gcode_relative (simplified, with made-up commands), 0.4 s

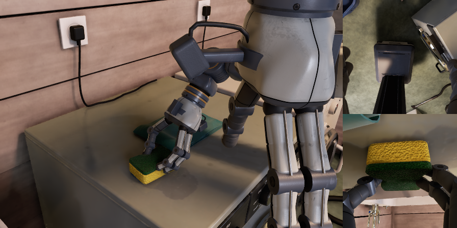R 610 -396 29, 56 32 -76, -49 87 0, 46, tips 0 -32 146, 12 32 147, -12 30 147. L 556 -50 250, 0 0 -100, 0 -100 0, 126, tips 0 75 145, 12 -74 147, -12 -74 147. Camera 670 155 427, -14 -88 -46, -99 14 3

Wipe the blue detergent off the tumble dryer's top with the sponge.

T1 G91 G1 X8.1 Y-10.0 Z0.0 A0.0 B0.0 C0.0 S31.2
